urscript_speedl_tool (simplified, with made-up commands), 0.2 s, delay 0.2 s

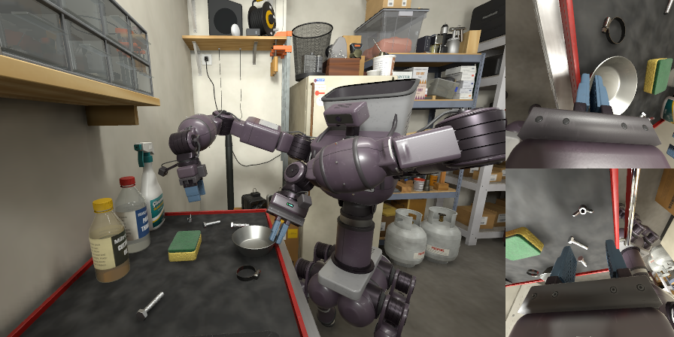R -187 236 706, 18 98 0, 4 0 100, 50. L 55 291 521, -42 80 -43, -91 -38 18, 6. Camera 329, 0 21 98, 100 1 0

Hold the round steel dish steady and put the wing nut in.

right: speedl(in_tool([0.007, 0.003, 0.007, 0.00, 0.00, 0.00]), a=5)
right: rq_move(121)
left: speedl(in_tool([0.002, 0.000, 0.001, 0.00, 0.00, 0.00]), a=5)
left: rq_move(240)
